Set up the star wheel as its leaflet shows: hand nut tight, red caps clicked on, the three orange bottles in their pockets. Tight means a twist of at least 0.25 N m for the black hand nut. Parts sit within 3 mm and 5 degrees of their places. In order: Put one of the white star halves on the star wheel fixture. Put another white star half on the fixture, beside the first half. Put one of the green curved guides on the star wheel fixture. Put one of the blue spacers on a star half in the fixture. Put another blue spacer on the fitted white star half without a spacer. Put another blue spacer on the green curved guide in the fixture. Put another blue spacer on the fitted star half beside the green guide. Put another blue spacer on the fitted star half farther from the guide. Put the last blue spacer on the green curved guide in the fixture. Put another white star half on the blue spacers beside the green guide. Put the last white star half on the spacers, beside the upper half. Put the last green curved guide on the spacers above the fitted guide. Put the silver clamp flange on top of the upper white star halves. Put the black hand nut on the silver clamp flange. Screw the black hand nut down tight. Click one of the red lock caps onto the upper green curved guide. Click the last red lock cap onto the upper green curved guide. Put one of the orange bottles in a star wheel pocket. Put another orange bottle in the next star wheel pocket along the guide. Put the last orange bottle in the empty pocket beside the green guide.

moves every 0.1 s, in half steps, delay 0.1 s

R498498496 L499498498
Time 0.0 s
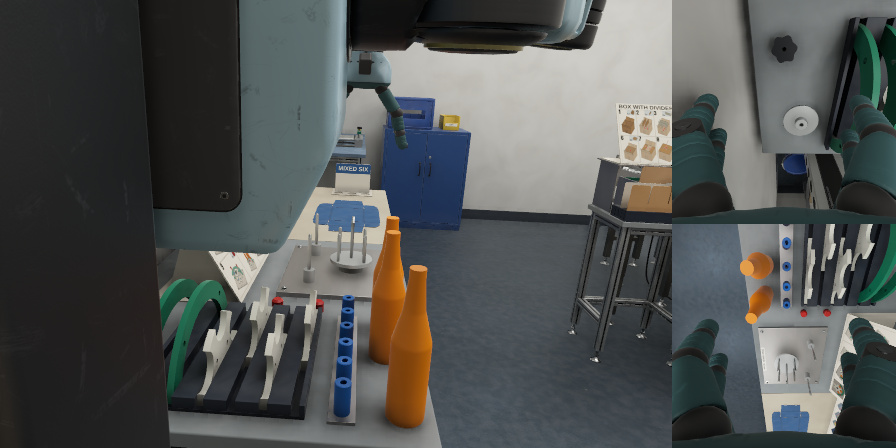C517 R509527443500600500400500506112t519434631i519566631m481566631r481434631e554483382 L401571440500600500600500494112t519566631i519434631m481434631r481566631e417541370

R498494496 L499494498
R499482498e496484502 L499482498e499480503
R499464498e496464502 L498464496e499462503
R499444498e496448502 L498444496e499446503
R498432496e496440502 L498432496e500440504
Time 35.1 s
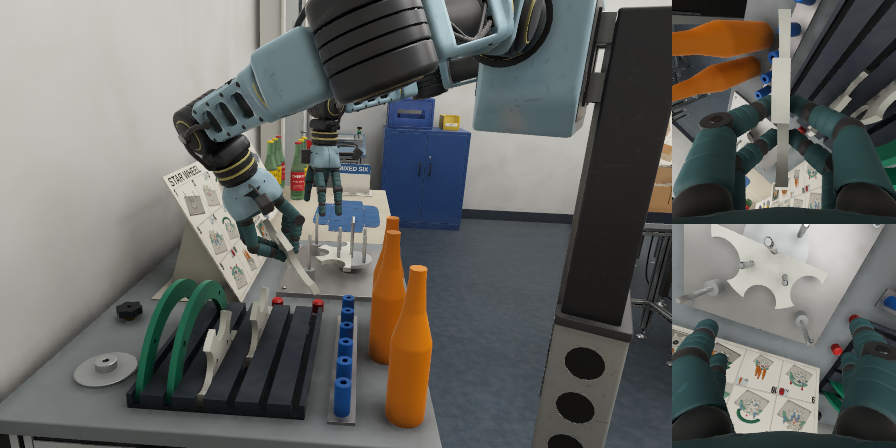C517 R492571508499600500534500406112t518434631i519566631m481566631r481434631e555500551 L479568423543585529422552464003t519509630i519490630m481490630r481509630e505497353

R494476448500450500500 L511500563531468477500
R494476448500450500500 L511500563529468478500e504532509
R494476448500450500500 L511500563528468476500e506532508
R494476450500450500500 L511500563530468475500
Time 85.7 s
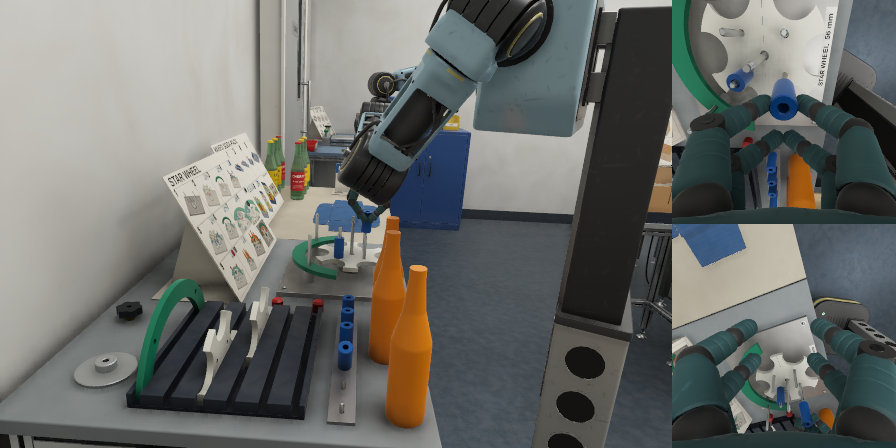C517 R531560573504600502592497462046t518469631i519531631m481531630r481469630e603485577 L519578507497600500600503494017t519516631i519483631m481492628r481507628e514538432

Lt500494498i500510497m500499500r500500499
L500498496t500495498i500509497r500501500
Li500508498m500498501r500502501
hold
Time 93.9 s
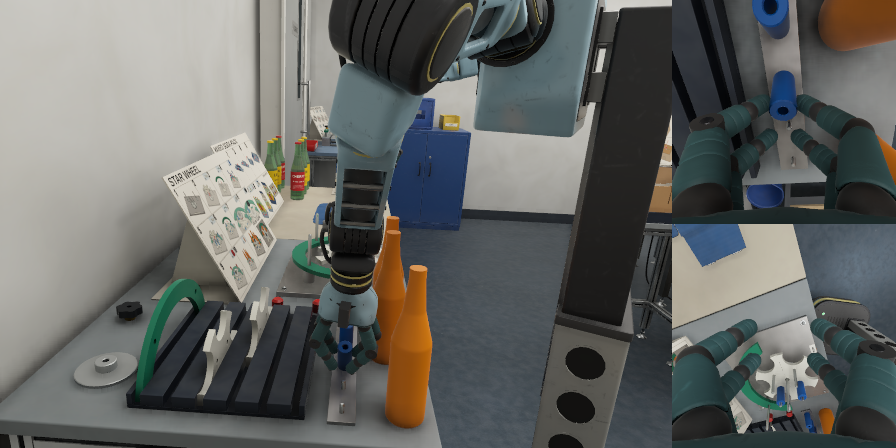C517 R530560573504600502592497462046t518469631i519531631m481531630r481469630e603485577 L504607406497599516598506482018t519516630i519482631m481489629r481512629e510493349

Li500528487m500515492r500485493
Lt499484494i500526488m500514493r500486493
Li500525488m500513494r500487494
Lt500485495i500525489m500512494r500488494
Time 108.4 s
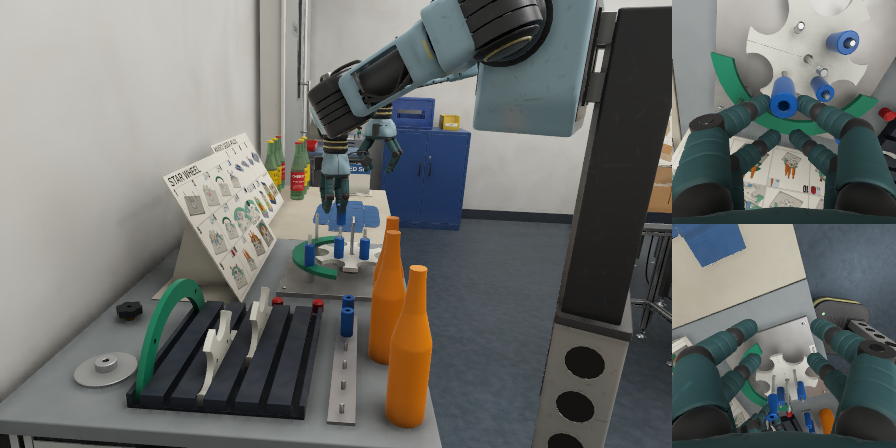C517 R531560573504600502592497462046t518469631i519531631m481531630r481469630e603485577 L499578525500600501520501402019t518517631i519482631m481489629r481513630e501513448

L501514497m500503499r500497499
L501522497t500494498i499510496
L501532497i499510497m500499500r500501500
L501538497t500495498i499509497
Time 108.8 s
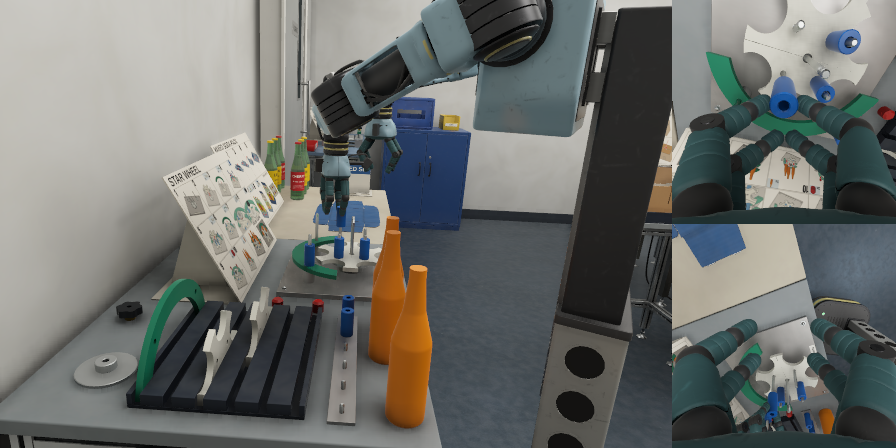C517 R531560573504600502592497462046t518469631i519531631m481531630r481469630e603485577 L499580525500600499520499402019t518517631i519482631m481493628r481509628e502514449

L503550497
L500558496t500494498
L502558495t500492498i499512496m500503499r500497499
L501550497t500490497i499516495m500506498r500494498
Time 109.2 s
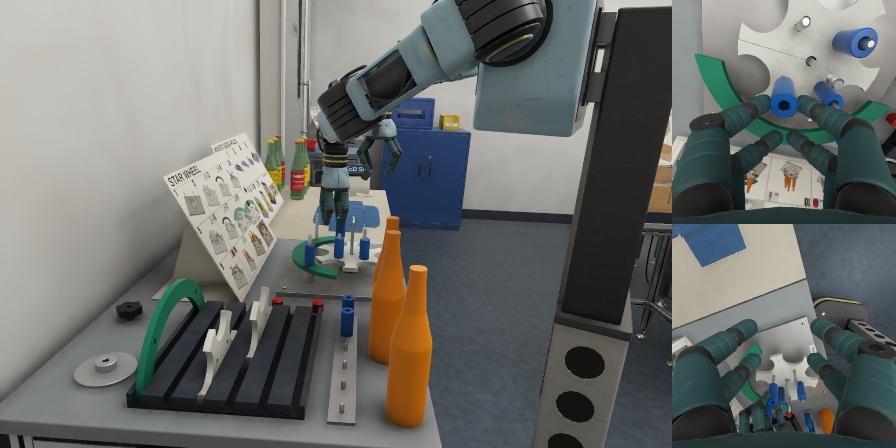C517 R531560573504600502592497462046t518469631i519531631m481531630r481469630e603485577 L499587525500600499520499402019t518517631i519482631m481492628r481510628e506516451

L501532497t500489496i499518493m500508497r500492497
Lt500488496i499519493m500507497r500492497
Lr500494497
Lt500493498i499512496m500499500r500501500
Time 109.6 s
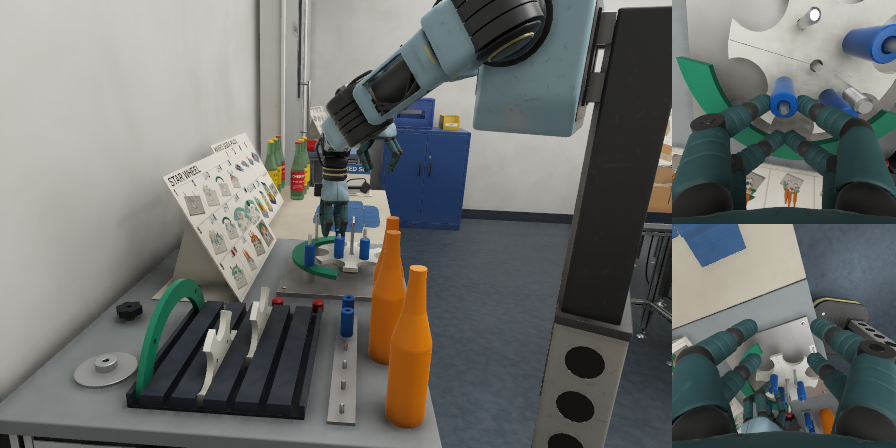C517 R531560573504600502592497462046t518469631i519531631m481531630r481469630e603485577 L499594525500600499520499402018t518516631i519483631m481495627r481507628e509517452

Lt501496499i499507498m500495502r500505502
Lt501497499i499506498r500505502
Lt500498500i500503499m500498501r500502501
L502500495t499499500i500501500m500503499r500497499
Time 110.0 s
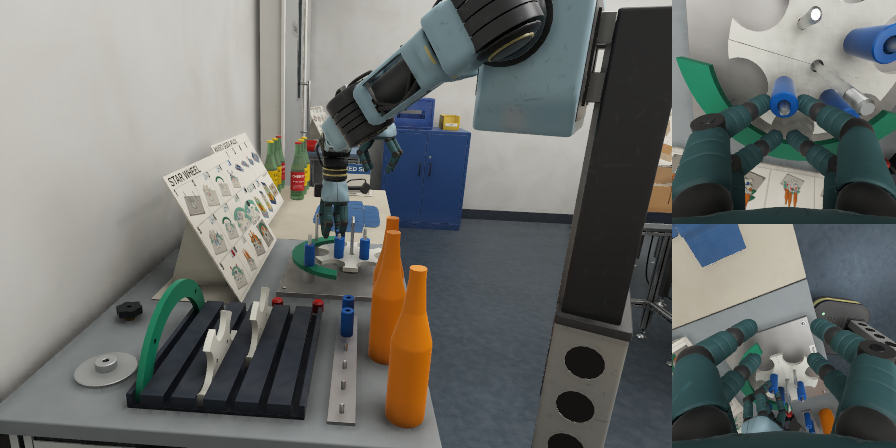C517 R531560573504600502592497462046t518469631i519531631m481531630r481469630e603485577 L499594525500600499520499402019t519517631i519482631m481491629r481511629e509518452

Lt499501500i500498500m500501499r500499499
Lt500504499i500496500m500499499r500501499
L500492496t500510499i500491499m500487501r500511501
L501478497i500491499m500485502r500513502e489488501
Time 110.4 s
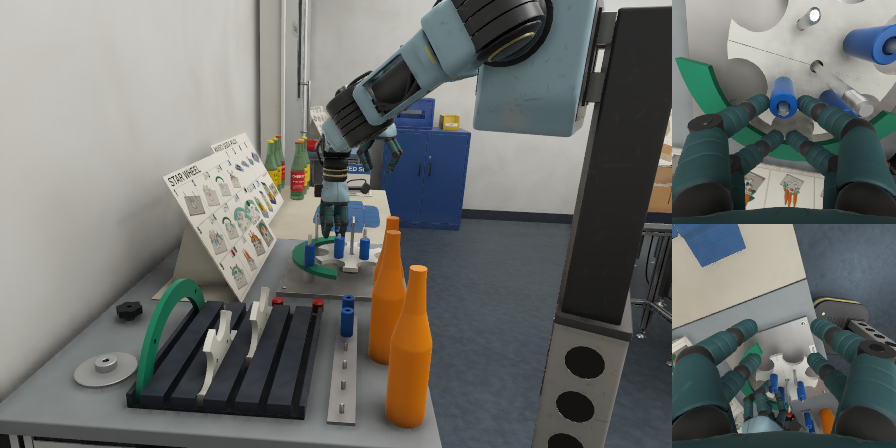C517 R531560573504600502592497462046t518469631i519531631m481531630r481469630e603485577 L499594525500600499520499402024t518520631i519479632m481492628r481510628e509518452

L500458496t500505500i500496499m500486502r500513502
L502434490i500499500m500491502r500509502
L502426471499504498500m500494501
L503432444499510498500r500503501
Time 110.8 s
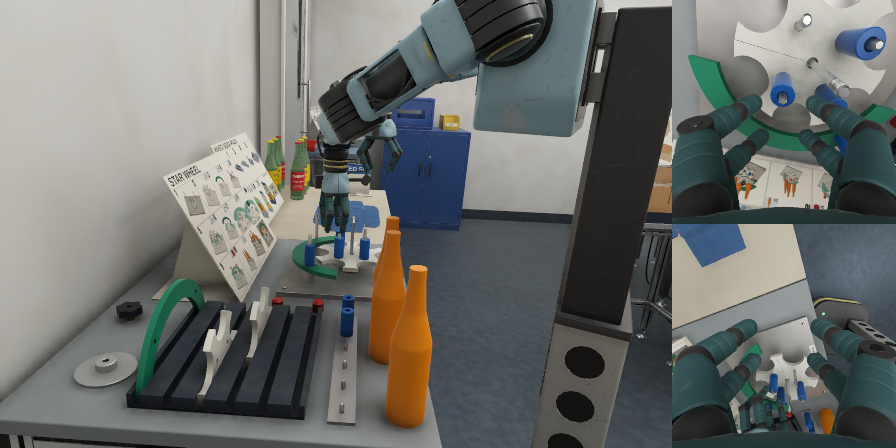C517 R531560573504600502592497462046t518469631i519531631m481531630r481469630e603486577 L499587525499600499520500402037t518527631i519473631m481477630r481523630e505516451

L503454411499516498500
L503474386500520500500
L504490370499522498500r500501500e441508382
L505496363499524498500
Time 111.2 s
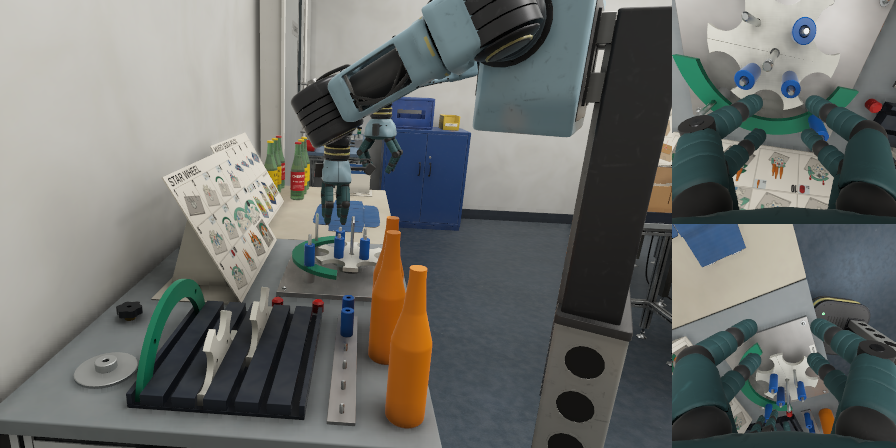C517 R531560573504600502592497462046t518469631i519531631m481531630r481469630e603486577 L499580511499600500511500401037t518527631i519473631m481474631r481525631e495516437

L506500361497526499500
L505500359497526499500
L506500361497526499500
L505500359497524499500
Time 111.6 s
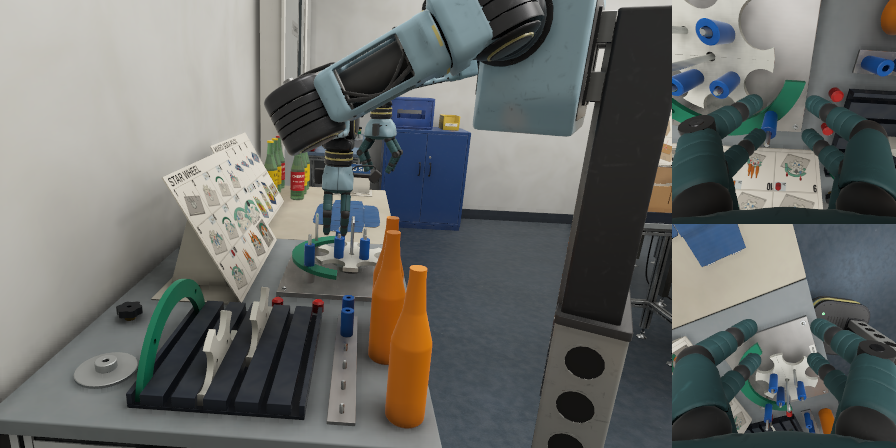C517 R531560573504600502592497462046t518469631i519531631m481531630r481469630e603485577 L500580489499600501497501400037t518527631i519474631m481474631r481526631e487517417

L506500361499524498500
L505502359499524498500
L506502361497526499500
L504502361497526499500
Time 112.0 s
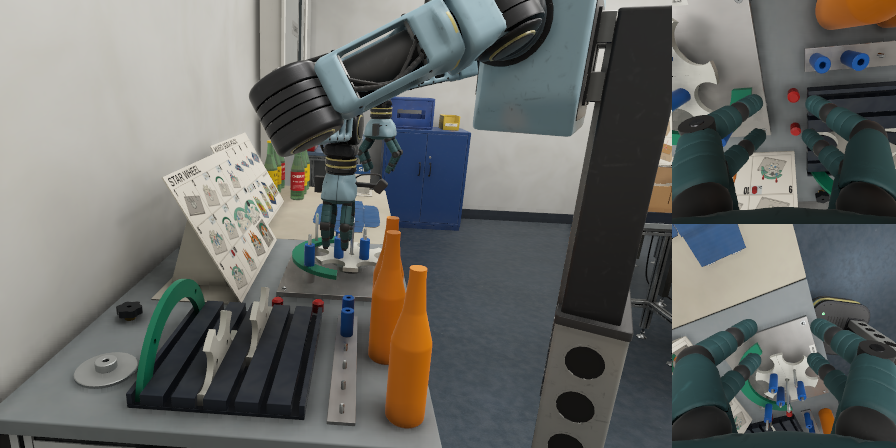C517 R531560573504600502592497462046t518469631i519531631m481531630r481469630e603485577 L501580467499600501484501401037t518527631i519474631m481474631r481526631e486514395

L505512372497524499500
L506530389497520499500
L504556419499514498500
L504582452
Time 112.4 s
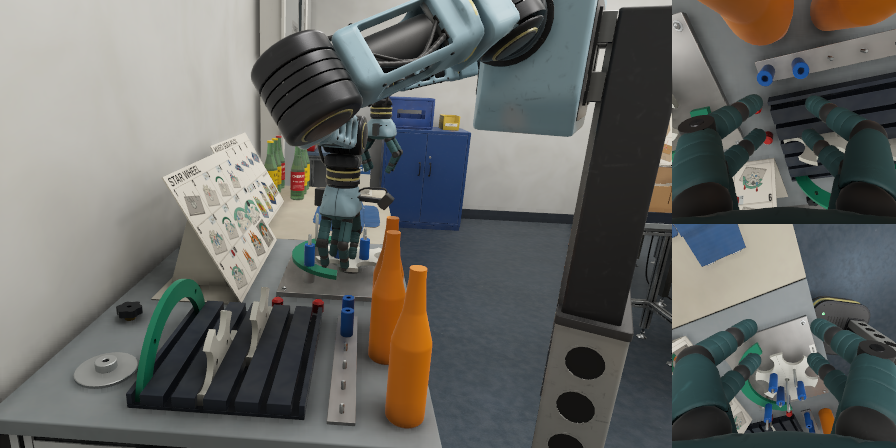C517 R531560573504600502592497462046t518469631i519531631m481531630r481469630e603485577 L502583447500600501471501404037t518527631i519474631m481474631r481526631e490508375

L503590477e508522503
L502578490e501524517
L501560497
L501546497
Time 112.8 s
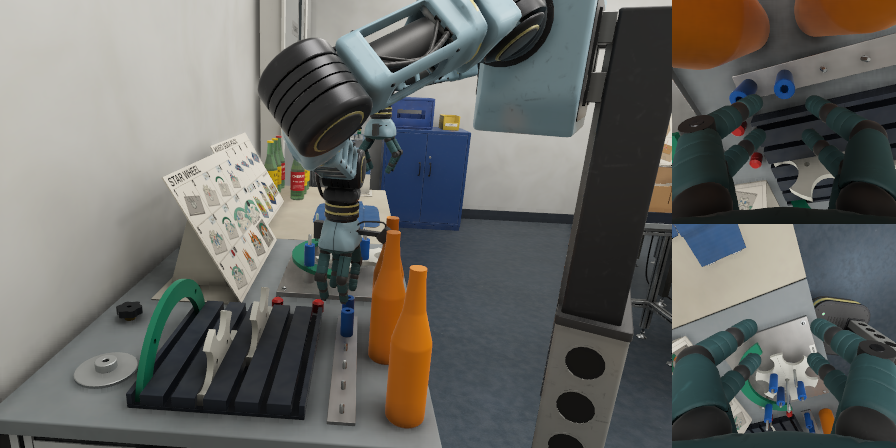C517 R530560573504600502592497462046t518469631i519531631m481531630r481469630e603486577 L502596443501600500469500405037t518527631i519474631m481474631r481526631e492510373

L501542497
L501540497
L502532499
L502520499
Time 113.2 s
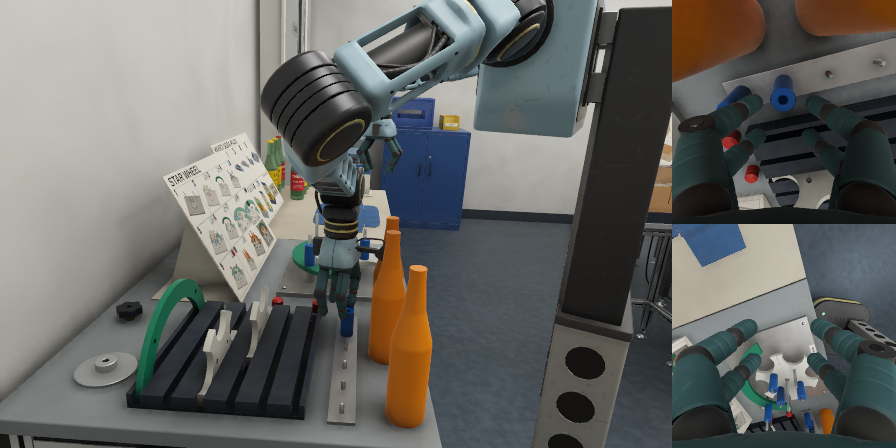C517 R531560573504600502592497462046t518469631i519531631m481531630r481469630e603486577 L502603443500600500469500405037t518527631i519474631m481474631r481526631e493513375

hold
hold
hold
hold
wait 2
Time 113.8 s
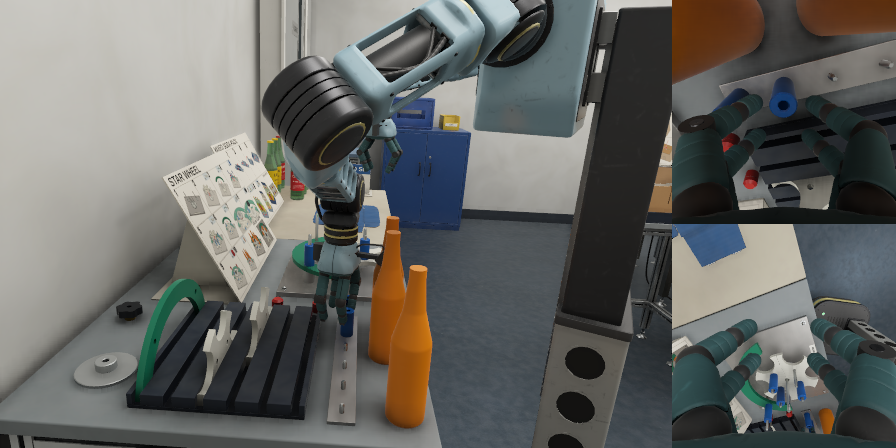C517 R531560573504600502592497462046t518469631i519531631m481531630r481469630e603486577 L502605443500600500469501405037t518527631i519474631m481474631r481526631e493514376

L503500501
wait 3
L502504499t500494500i500506500m500505500r500494500
L502508499498502501500t500496500i500504500m500503500r500496500
Lt500489497i500517495m500516495r500483495
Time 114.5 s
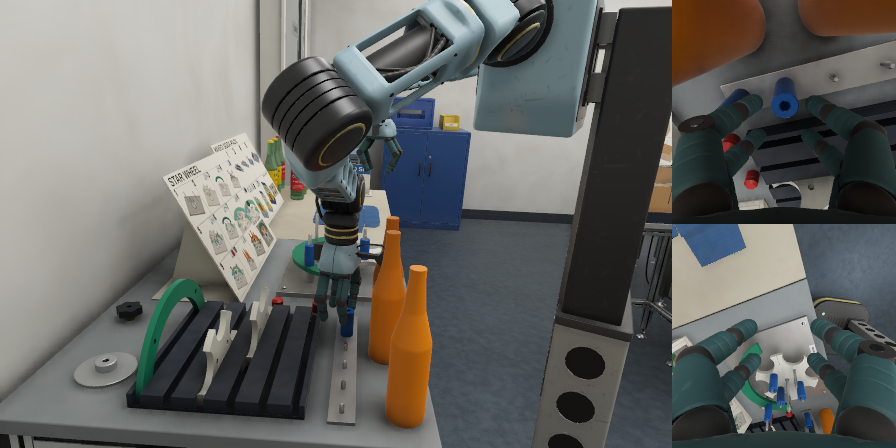C517 R531560573504600502592497462046t518469631i519531631m481531630r481469630e603486577 L502605443500600500469500405035t518526631i519474631m481475631r481525631e493514376

Lt500495500i500505500m500504500r500495500
Li500504501m500503501r500496501
Lt500503502i500496502m500500503r500500502
hold
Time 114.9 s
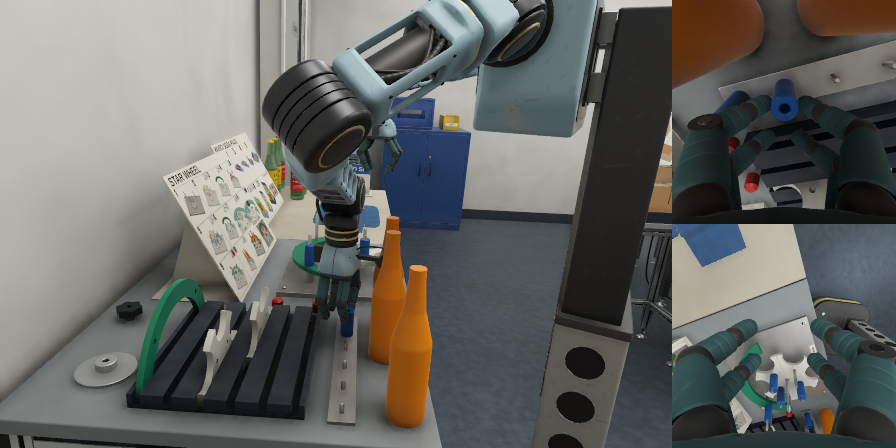C517 R531560573504600502592497462046t518469631i519531631m481531630r481469630e603486577 L502606443500600500468500405020t518519631i519482630m481483630r481516630e493515377

L499500498t500492498i500512496m500510497r500489496
Lt501480492i500528487m500525487r500475487
Lt500495500i500504500m500501500r500501500
Lt500494498i500510497m500506499r500496499
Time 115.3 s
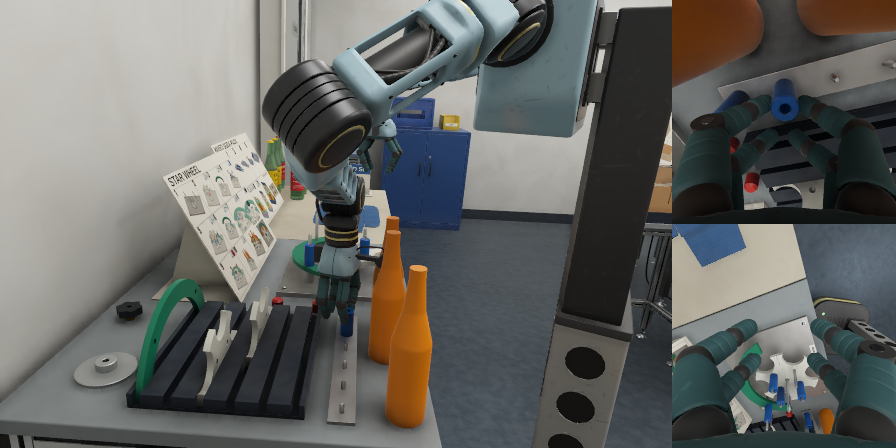C517 R531560573504600502592497462046t518469631i519531631m481531630r481469630e603486577 L502606443500600500468500405017t518517631i519484630m481491628r481508628e493515377

Lt500487495i500521491m500513494r500488495
Lt500484493i500525488m500518491r500483491
Lt500488495i500520491m500511494r500489494
L502492499t500493497i500514494m500506497r500495498
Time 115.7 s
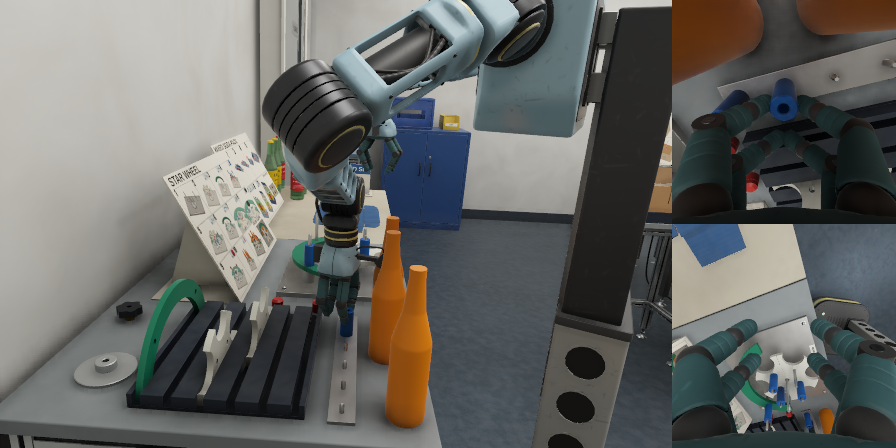C517 R531560573504600502592497462046t518469631i519531631m481531630r481469630e603486577 L502606443500600500468500405016t518516630i519484631m481494628r481505628e493515377

L502480499t500494498i500512495m500504498r500497499
L503456501500502500500t500494498i500511496m500503499r500498499
L503426503500508500500
L504398509502520499500
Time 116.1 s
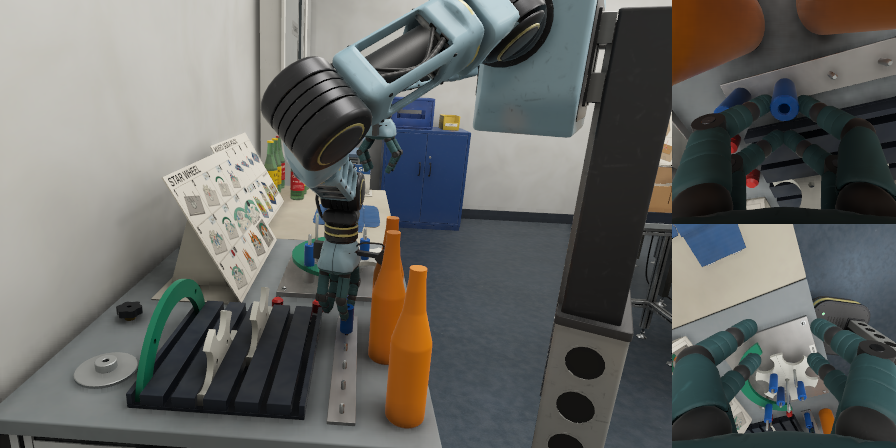C517 R531560573504600502592497462046t518469631i519531631m481531630r481469630e603486577 L502604443500600500468500405017t518517631i519484631m481494628r481506628e493514376

L505378515502532499500m500504498r500496499
L509378529500542500500
L512392545500546500500
L517418571500550500500
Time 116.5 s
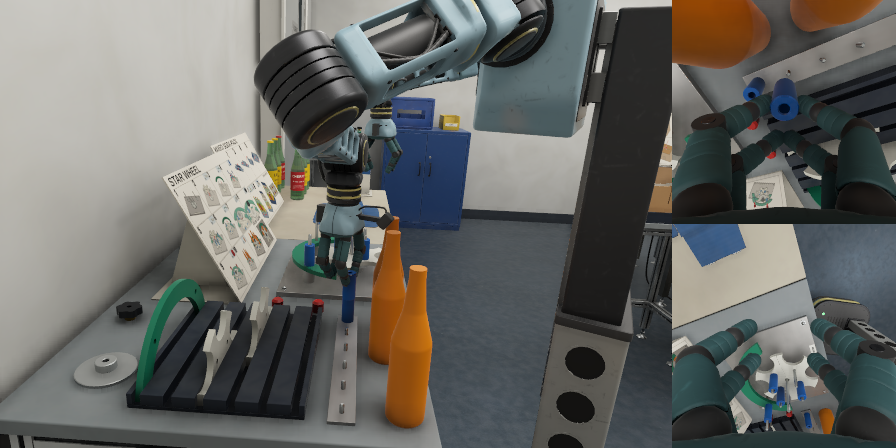C517 R531560573504600502592497462046t518469631i519531631m481531630r481469630e603486577 L503586446500600501455501411017t518517631i519484631m481494628r481506628e491507374

L521450598500550500500e461508602
L527474620500552500500e466522630
L530490632500550500500e474524644
L532494637502550499500t500494498i501510496m500503498r500498498
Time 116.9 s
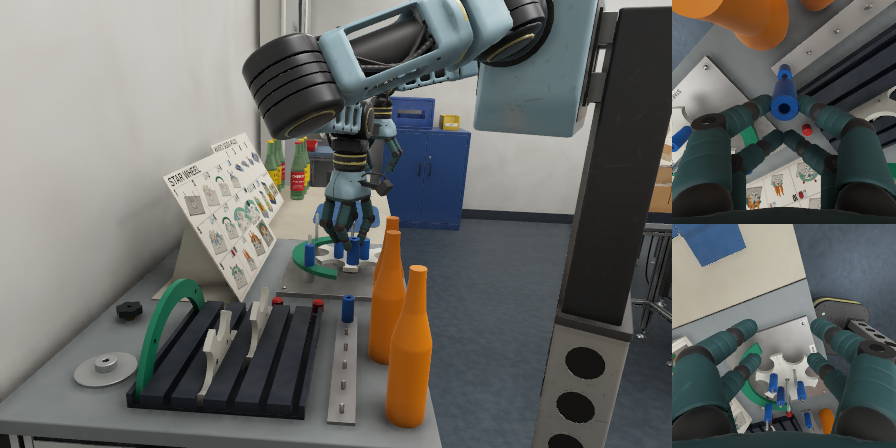C517 R531560573504600502592497462046t518469631i519531631m481531630r481469630e603486577 L505576460500600500432500427017t518517631i519484631m481493628r481506628e485508387

L532496637503550501500
L532496637503550501500
L532498637503550501500t500493498i501512495m500504498r500496498
L532498637503550501500t500492497i501514494m500506497r500494497
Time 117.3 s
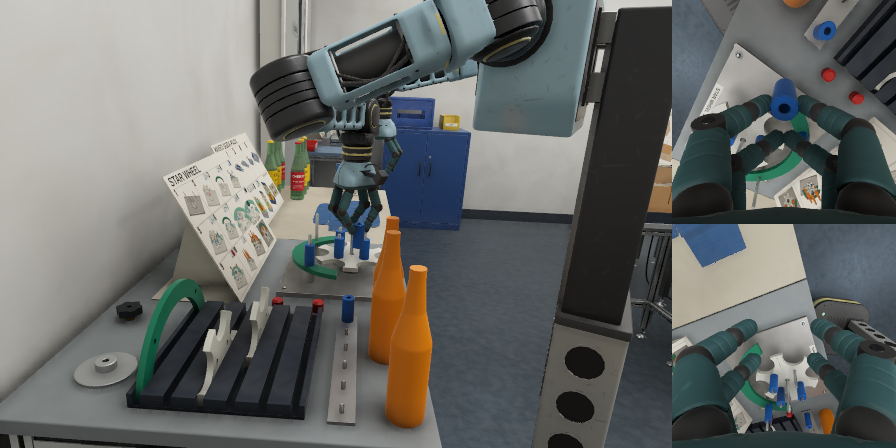C517 R531560573504600502592497462046t518469631i519531631m481531630r481469630e603486577 L510575483501600500414500449017t518517631i519483631m481493628r481507628e484512411

L533498639504552500500t500491497i501516494m500508497r500492497
L531498638504552500500t500490497i501516494r500492497
L531498638504550500500t500489496i501517493m500509496r500492496
L529500630504548500500i501516493m500508496r500492496
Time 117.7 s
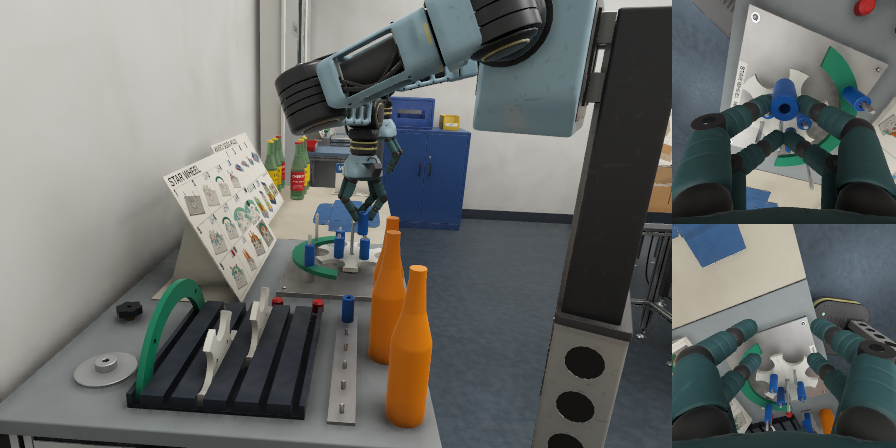C517 R531560573504600502592497462046t518469631i519531631m481531630r481469630e603486577 L515575506501600500403501476017t518517631i519484630m481494628r481506628e490511433

L528504617504542500500t500491497i501515494m500507497r500493497
L520508592504534500500i501514494m500506497r500494497
L512512560504522500500i501514495r500494498
L505512531503512501500i501513495r500495498
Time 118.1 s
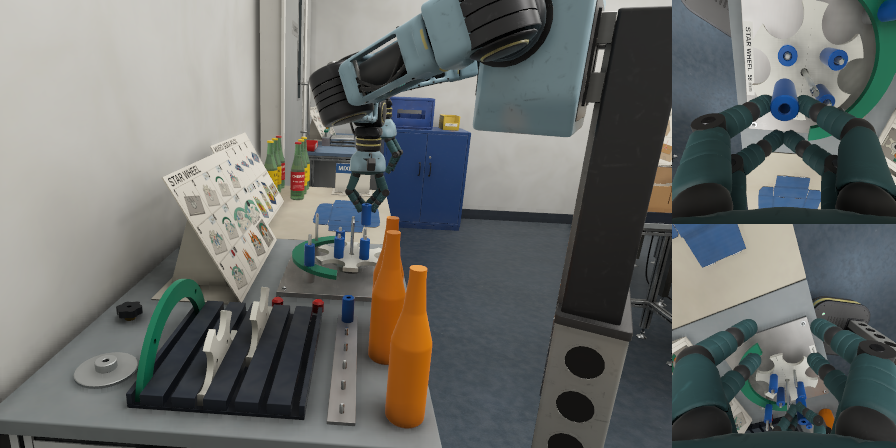C517 R531560573504600502592497462046t518469631i519531631m481531630r481469630e603486577 L519576526502600500400502501017t518517631i519484630m481494628r481506628e502510452

Lt500492498i501513495m500505498
hold
Li501513495r500495498
L501498497503500501500t500493497i501512495m500504498r500496498
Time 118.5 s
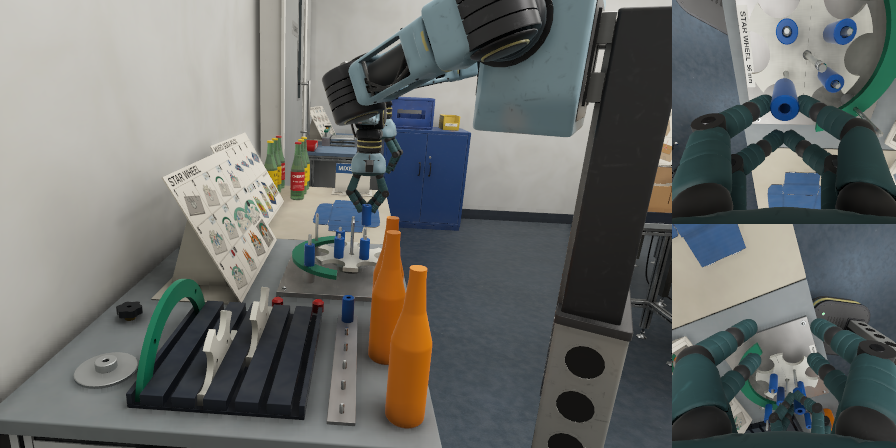C517 R531560573504600502592497462046t518469631i519531631m481531630r481469630e603486577 L520578530502600500400502506017t518517631i519484631m481494628r481506628e506509455

Lt500493498i501511496m500503499r500497499
Lt500494498i501510497m500502499r500498499
Li501510497
Li501510497
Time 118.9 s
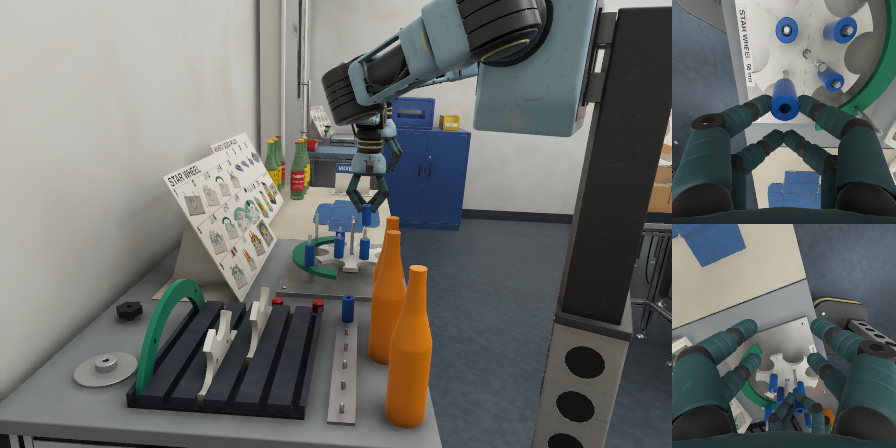C517 R531560573504600502592497462046t518469631i519531631m481531630r481469630e603486577 L520578530501600501400501506017t518517631i519484631m481493629r481506628e505509455

Li501510496
Li501510496
L500498496i501510496
Li501509497
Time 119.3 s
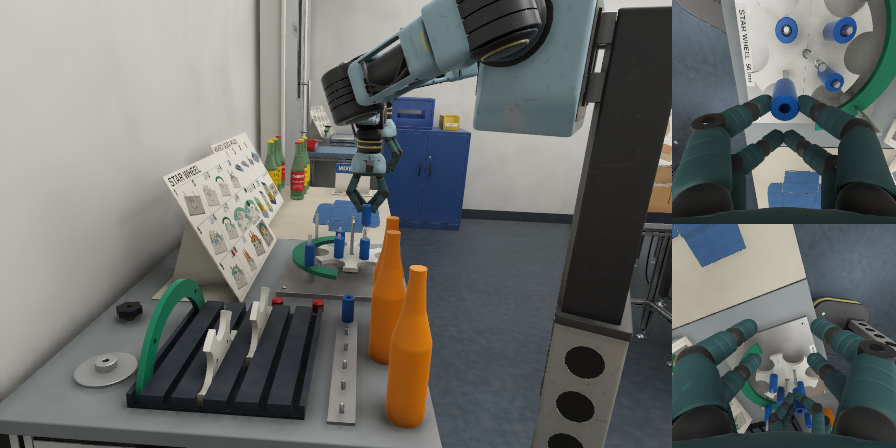C517 R531560573504600502592497462046t518469631i519531631m481531630r481469630e603486577 L520578530501600501400501506017t518517631i519484631m481493629r481506628e505509455

Li502510497
Li502510497
Li502510496
Li502510496
L500500496i502510496
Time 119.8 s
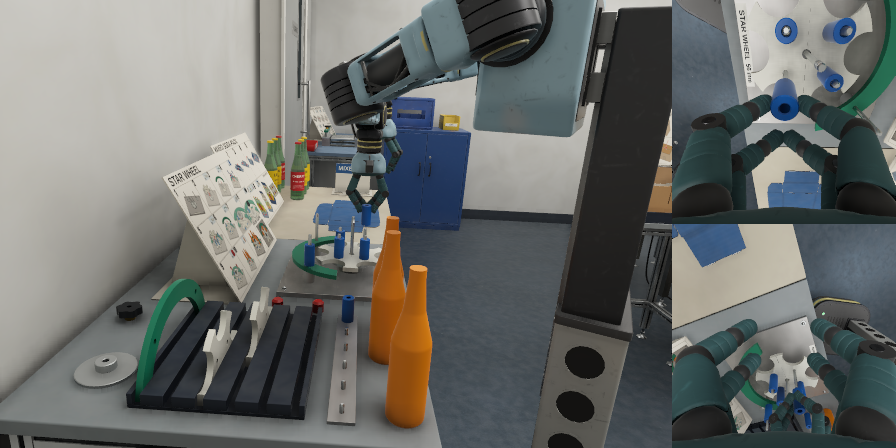C517 R531560573504600502592497462046t518469631i519531631m481531630r481469630e603486577 L520577530501600501400501506017t518517631i519484631m481493629r481506628e505509455

L500504496i502510496
L500510496i502510497
L500518496i502510497
L501524497i502510496
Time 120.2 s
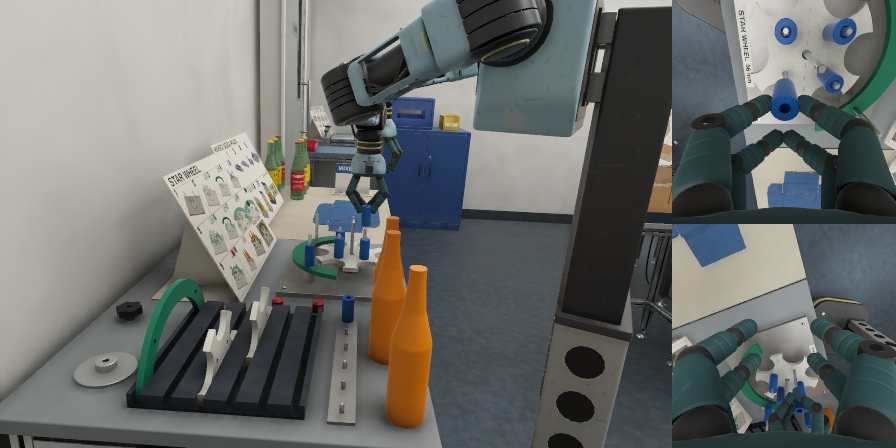C517 R531560573504600502592497462046t518469631i519531631m481531630r481469630e603486577 L520578530501600501400501506017t518517631i519484631m481493629r481506628e505510455

L501532497i502510496
L501540497i502510496
L502550495i502510496
L502558495i502510496
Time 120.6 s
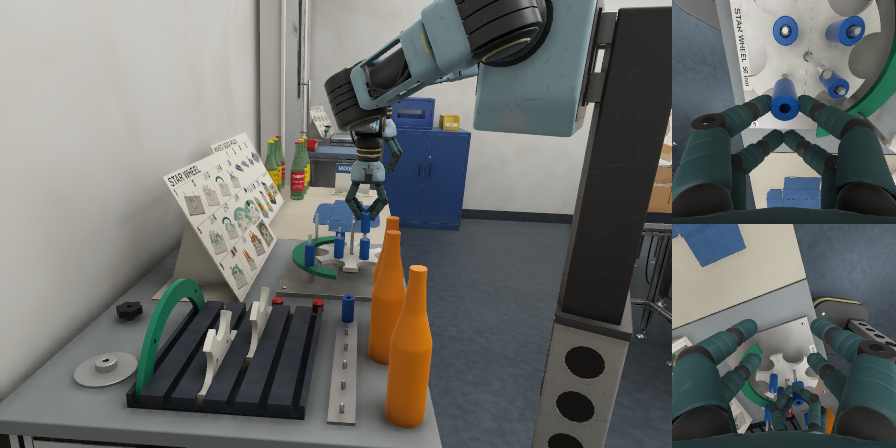C517 R531560573504600502592497462046t518469631i519531631m481531630r481469630e603486577 L519583530501600501400501506017t518517631i519484631m481493629r481506628e507512455

L500558496i502510496
L501550497i502510496
L501532497i502510496r500497499
Li502511496m500503498
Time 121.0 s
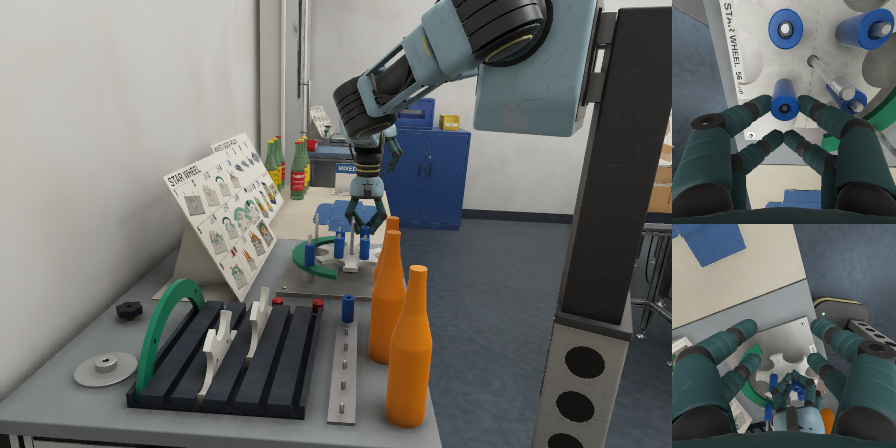C517 R531560573504600502592497462046t518469631i519531631m481531630r481469630e603486577 L520593530502600501400501506017t518517631i519484630m481493629r481506628e511515456

Li502511496
Li502511497
Lt500493498i502511496m500504499
Li502512496r500496499
Rt500505500i500496500m500496500r500504500 L500500496t500496499i501506498m500502499r500498499
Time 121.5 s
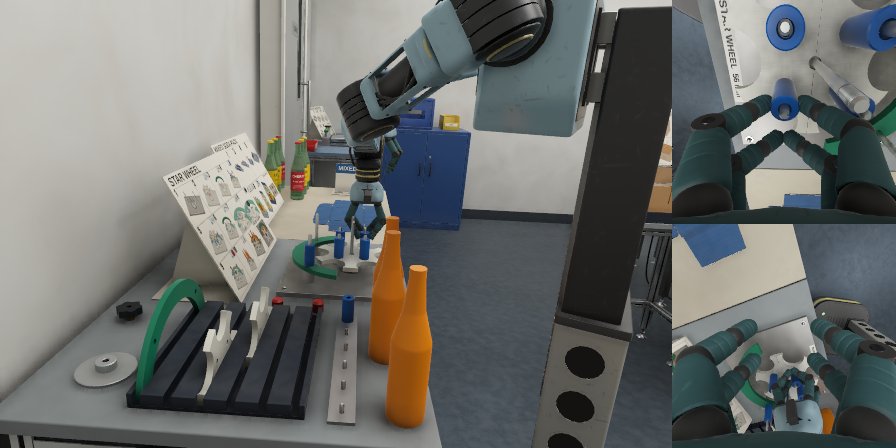C517 R531560573504600502592497462046t518469631i519531631m481531630r481469630e603486577 L520595530501600501400501506017t518517631i519484631m481493628r481506628e512516456

L500502496t500501500i500500499m500500499r500500499
Ri500496500 Lt500502500i500498500m500498500r500502500
Rt500502500i500496500m500496500r500504500 L500498496t500504500i500496500m500496500r500504500
Rt500509498i500486497m500486497r500514497 L501490497t500509500i500490500m500487501r500514501
